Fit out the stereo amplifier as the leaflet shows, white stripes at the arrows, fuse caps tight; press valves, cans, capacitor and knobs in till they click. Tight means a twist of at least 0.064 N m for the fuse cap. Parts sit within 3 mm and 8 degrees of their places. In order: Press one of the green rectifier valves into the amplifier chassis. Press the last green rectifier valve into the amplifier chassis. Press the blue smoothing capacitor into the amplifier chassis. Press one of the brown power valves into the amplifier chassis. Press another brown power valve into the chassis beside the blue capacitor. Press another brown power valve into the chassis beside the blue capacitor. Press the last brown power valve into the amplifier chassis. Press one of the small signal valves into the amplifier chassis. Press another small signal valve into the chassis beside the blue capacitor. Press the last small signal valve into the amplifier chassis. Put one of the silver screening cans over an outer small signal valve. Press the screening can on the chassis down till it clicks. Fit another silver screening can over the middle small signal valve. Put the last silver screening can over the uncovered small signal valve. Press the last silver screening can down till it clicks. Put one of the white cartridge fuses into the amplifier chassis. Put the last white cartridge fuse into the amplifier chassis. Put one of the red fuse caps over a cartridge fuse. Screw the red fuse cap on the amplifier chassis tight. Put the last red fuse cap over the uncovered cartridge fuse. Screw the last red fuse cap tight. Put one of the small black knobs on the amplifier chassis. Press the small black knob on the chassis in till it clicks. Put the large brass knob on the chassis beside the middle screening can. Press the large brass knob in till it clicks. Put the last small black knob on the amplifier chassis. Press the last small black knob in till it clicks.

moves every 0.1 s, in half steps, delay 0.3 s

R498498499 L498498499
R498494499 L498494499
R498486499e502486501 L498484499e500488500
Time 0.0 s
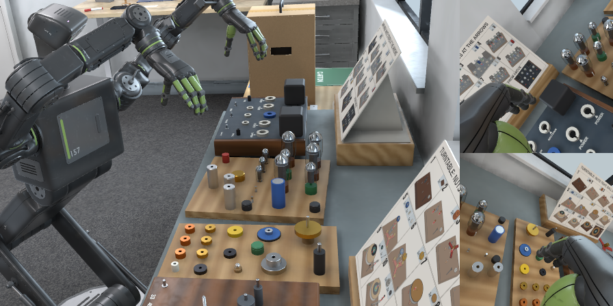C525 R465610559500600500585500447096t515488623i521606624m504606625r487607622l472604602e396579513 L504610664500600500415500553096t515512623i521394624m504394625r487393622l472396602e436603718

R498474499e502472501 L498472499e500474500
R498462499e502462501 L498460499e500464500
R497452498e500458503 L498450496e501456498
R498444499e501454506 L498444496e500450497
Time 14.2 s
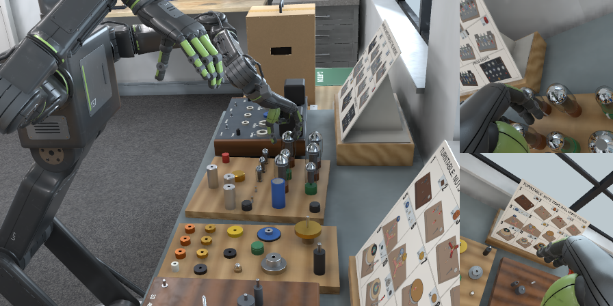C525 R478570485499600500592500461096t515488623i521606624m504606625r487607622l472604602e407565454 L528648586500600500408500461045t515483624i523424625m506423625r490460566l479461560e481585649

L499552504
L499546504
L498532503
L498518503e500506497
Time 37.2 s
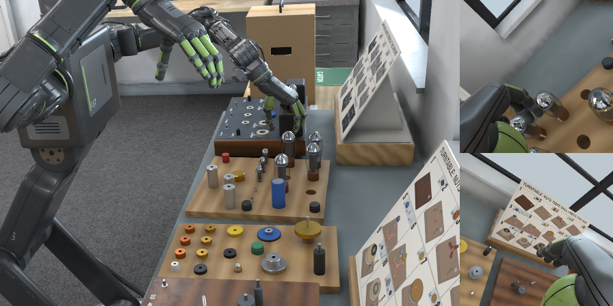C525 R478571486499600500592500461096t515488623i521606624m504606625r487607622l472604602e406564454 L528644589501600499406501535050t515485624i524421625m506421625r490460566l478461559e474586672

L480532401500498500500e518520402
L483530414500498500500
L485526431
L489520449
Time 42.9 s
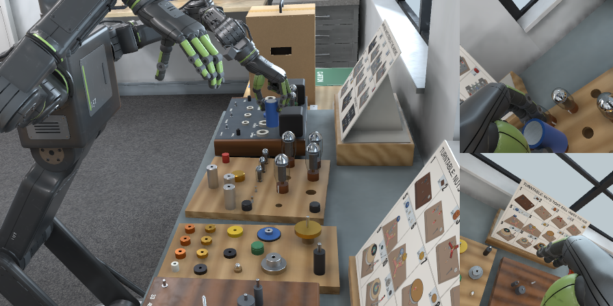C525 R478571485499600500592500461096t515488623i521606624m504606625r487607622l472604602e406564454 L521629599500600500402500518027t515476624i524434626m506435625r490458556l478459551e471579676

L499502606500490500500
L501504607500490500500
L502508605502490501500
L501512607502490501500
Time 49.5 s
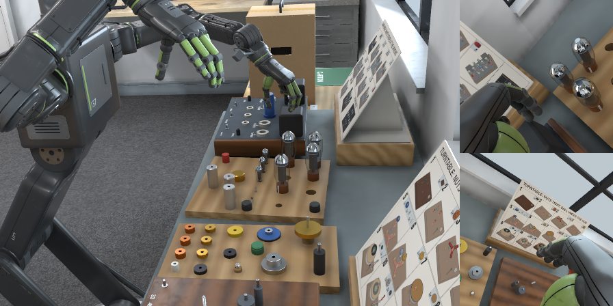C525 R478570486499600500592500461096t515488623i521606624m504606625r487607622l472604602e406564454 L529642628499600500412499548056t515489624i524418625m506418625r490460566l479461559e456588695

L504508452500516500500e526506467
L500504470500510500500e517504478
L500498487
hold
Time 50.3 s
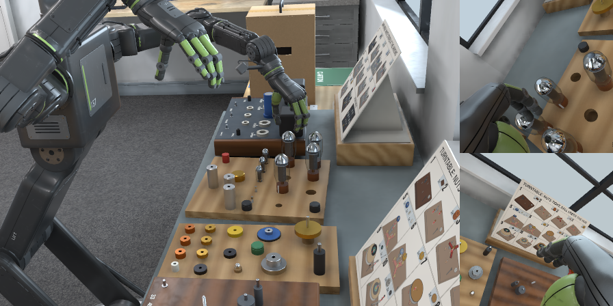C525 R478570486499600500592500461096t515488623i521606624m504606625r487607622l472604602e406564454 L532646605500600500427500568056t515489624i524418625m506418625r490460566l479461559e468589681

L498498503
hold
L498500503
hold
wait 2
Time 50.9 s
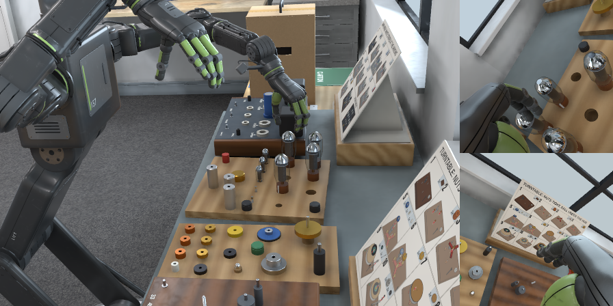C525 R478570486499600500592500461096t515488623i521606624m504606625r487607622l472604602e406564454 L532646605500600500427500568056t515489624i524418625m506418625r490460566l479461559e468589681

L499506502
L499516502
L497532500
L497542500
L498546503
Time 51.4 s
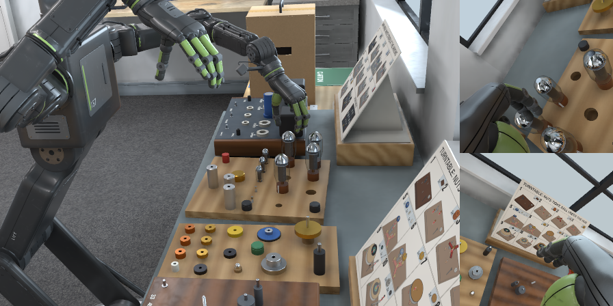C525 R478570486499600500592500461096t515488623i521606624m504606625r487607622l472604602e406564454 L532649606499600500427499568056t515489624i524418625m506418625r490460566l479461559e468590681

L499540502
L499528502
L497516500
hold
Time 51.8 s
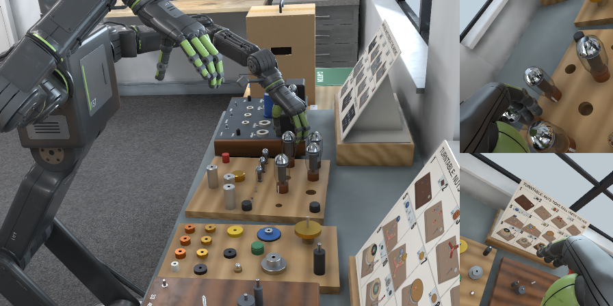C525 R478570486499600500592500461096t515488623i521606624m504606625r487607622l472604602e406564454 L532657606499600500427499568056t515489624i524418625m506418625r490460566l479461559e468593681

hold
L499498502
hold
Lt500495500i500505500m500505500
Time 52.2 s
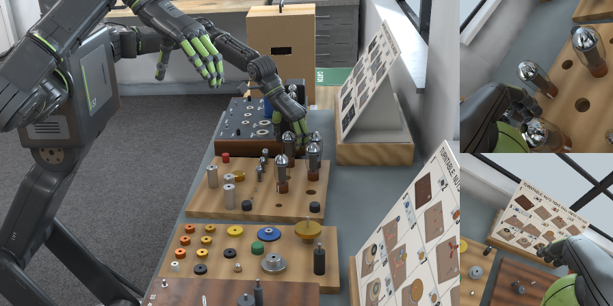C525 R478570486499600500592500461096t515488623i521606624m504606625r487607622l472604602e406564454 L532660606500600500427499568056t515489624i524418625m506418625r490460566l479461559e468595680

hold
Lt500495500i500505500m500505500
Lt500496500i500505500m500505500
Lt500496500i500505500m500505500
Lt500496500i500505500m500505500
Lt500497500i500505500m500505500
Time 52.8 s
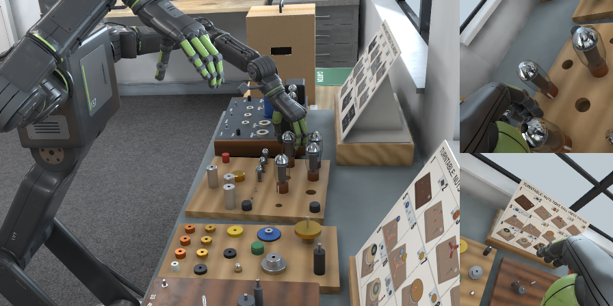C525 R478570486499600500592500461096t515488623i521606624m504606625r487607622l472604602e406564454 L532661606500600500427499568046t515484624i524423625m506423625r490460566l479461559e468595680

Lt500497500i500502500m500505500
Lt500501500i499500500m500501500
Lt501489498i499505499m500504498r500500499
Lt502477495i499511498m500509497r500500497l500500497
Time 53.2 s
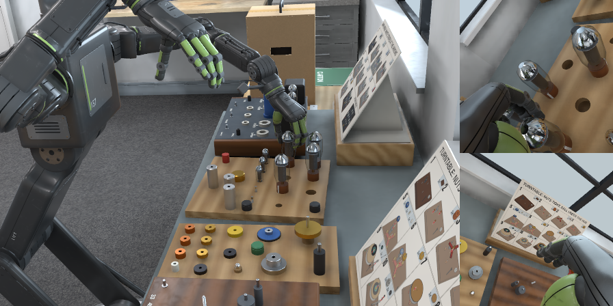C525 R478570486499600500592500461096t515488623i521606624m504606625r487607622l472604602e406564454 L532660606500600500427500568037t515481624i524428625m506429625r490460566l479461559e468595680

Lt502470491i499515496m500513495
L499496502t502472492r500500497l501500497
L499488502t502471492i498516496m499515495r500500497l501499498
L499476502l501499498
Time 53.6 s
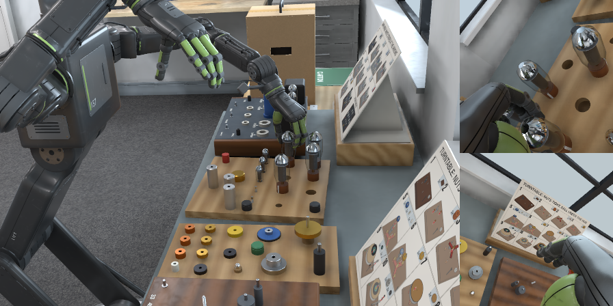C525 R478570486499600500592500461096t515488623i521606624m504606625r487607622l472604602e406564454 L532661606500600500427499568034t516479624i524429625m506430625r490460564l479460557e468595680

L496458505t502471491r500500497l500500498e499476504
L495440509m500514495l500500498
L496422525r500499497l500500498
L497410540
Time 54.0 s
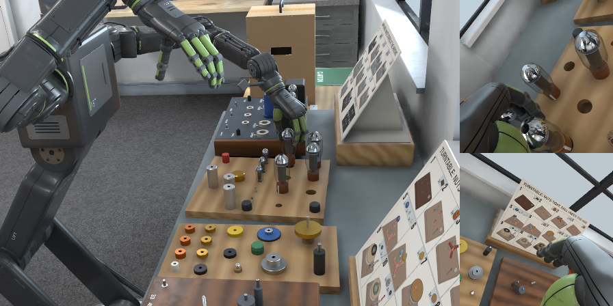C525 R478571486499600500592500461096t515488623i521606624m504606625r487607622l472604602e406564454 L532657606500600500427499568033t515479624i524430625m506431625r490460561l479460555e468594681

L495408552r500499498l500499498
L494410556500500500500
L493412561
L494420564r500499499e470472530
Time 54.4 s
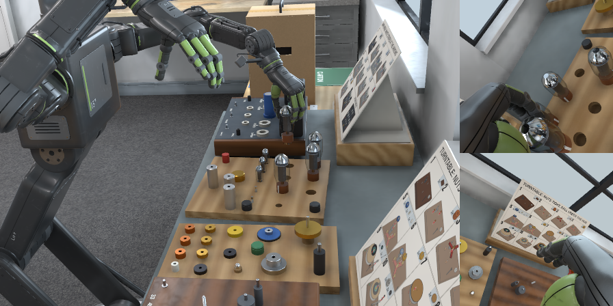C525 R478570486499600500592500461096t515488623i521606624m504606625r487607622l472604602e406564454 L532640612500600500427500568033t515478624i524430625m506431625r490459558l479460552e465588685

L494444579500498500500
L493470594
L493492604502498501500r500498499
L493498604
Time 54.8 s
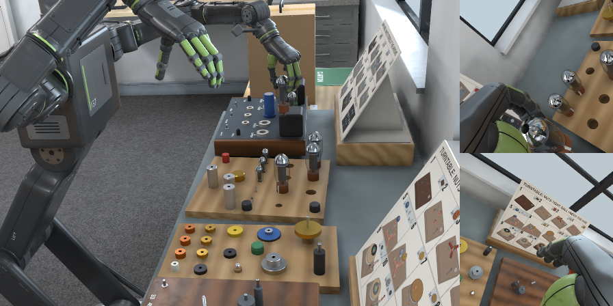C525 R478570486499600500592500461096t515488623i521606624m504606625r487607622l472604602e406564454 L531622628500600499427501568033t515478624i524430625m506431625r490458556l478459551e457581694

L493500604500498500500
L493500604
L492500602500498500500e462502523
L493498604
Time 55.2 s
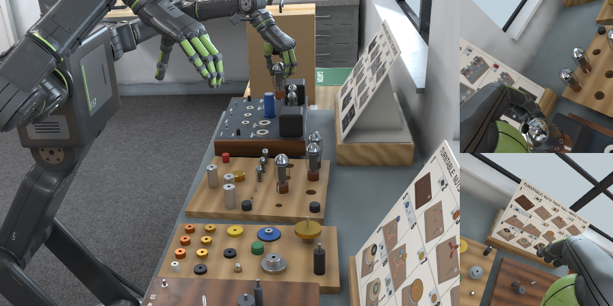C525 R478570486499600500592500461096t515488623i521606624m504606625r487607622l472604602e406564454 L530621648500600500426500567033t515478624i524430625m506431625r490457556l478459551e449583700

L494498602502498501500
L493500604
L493508604500498500500
L492518598
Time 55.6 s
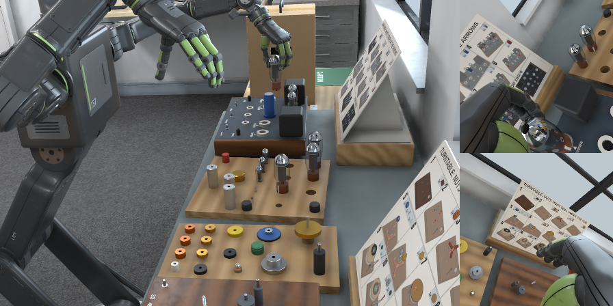C525 R478570486499600500592500461096t515488623i521606624m504606625r487607622l472604602e406564454 L528621673500600500425500566033t515478624i524430625m506431625r490457556l478459551e439585707

L493534594500498500500
L494544589
L494550586
L495550585501498498500
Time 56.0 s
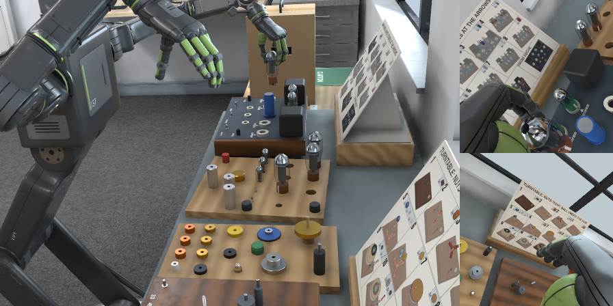C525 R478570486499600500592500461096t515488623i521606624m504606625r487607622l472604602e406564454 L527625693500600499424500565033t515478624i524430625m506431625r490457556l478459551e437586708

L495546569
Re500500500 L494540554e520504490
L497528533
L498516516502498501500
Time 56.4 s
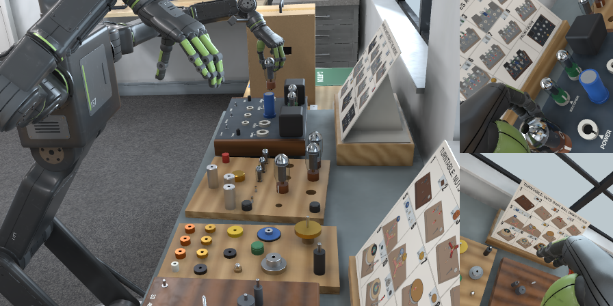C525 R478570486499600500592500461096t515488623i521606624m504606625r487607622l472604602e406564454 L525636712500600499423501564033t515478624i524430625m506431625r490457556l478459551e438589708

L496508505
hold
hold
hold
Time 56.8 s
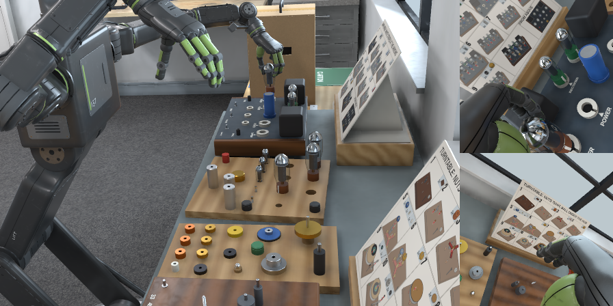C525 R478570486499600499592500461096t515488623i521606624m504606625r487607622l472604602e406564454 L525642718500600500423500564033t515478624i524430625m506431625r490457556l478459551e441590706

hold
hold
L498494496
hold
L498496496
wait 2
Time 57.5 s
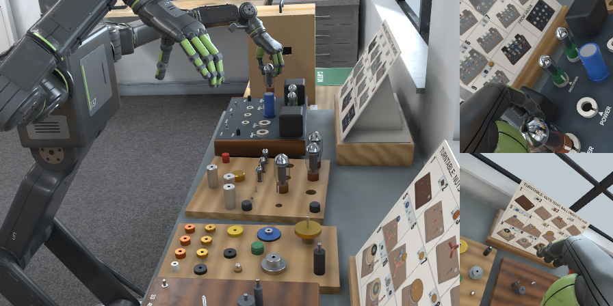C525 R478570486499600499592500461096t515488623i521606624m504606625r487607622l472604602e406564454 L525642718500600500423500564033t515478624i524430625m506431625r490457556l478459551e441590706

L497500498499502502500t502468489i498517495m499515495
L497504498t503466488i498518495m499516494
L498506496499502502500
L500504497499502502500t503466488
L498506499
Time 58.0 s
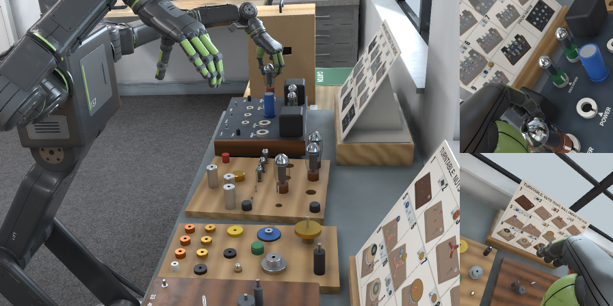C525 R478570486499600499592500461096t515488623i521606624m504606625r487607622l472604602e406564454 L525643718499600500423500564033t515478624i524430625m506431625r490457556l478459551e441590706

L497508498
L496510499
L496512499
L497514500
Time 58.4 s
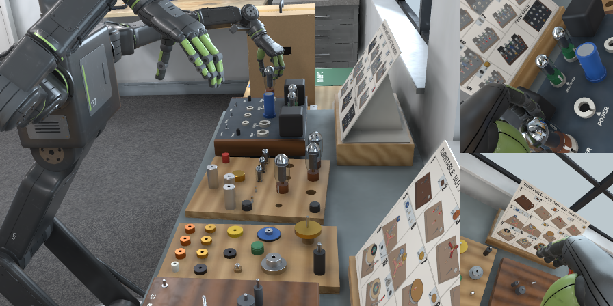C525 R478570486499600499592500461096t515488623i521606624m504606625r487607622l472604602e406564454 L525645718498600499424499565033t515478624i524429625m505431625r490457556l478459551e443591705

L497516500
L497520500
L496524502
L496528502
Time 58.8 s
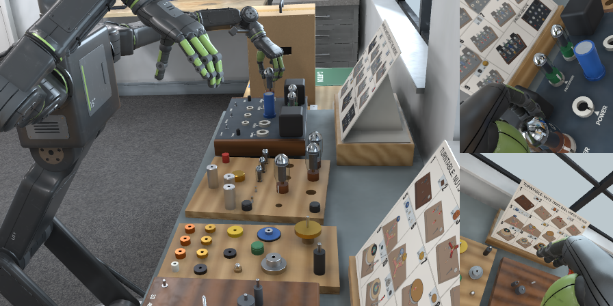C525 R478570486500600500592500461096t515488623i521606624m504606625r487607622l472604602e406564454 L525646718499600499424500565033t515478624i524429625m505431625r490457556l478459551e443592705

L498532503
hold
hold
L497514500
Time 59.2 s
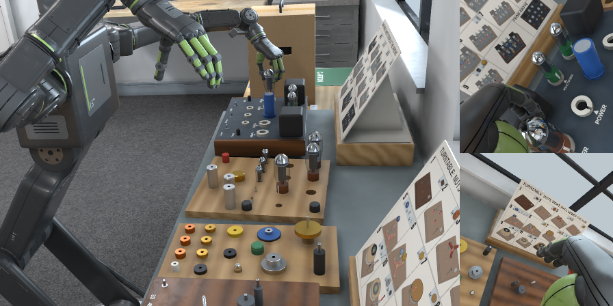C525 R478570485500600500592500461096t515488623i521606624m504606625r487607622l472604602e406564454 L525647717499600499424500565033t514478624i524430625m505431625r490457556l478459551e443592705

L497506500
L497504500
hold
hold
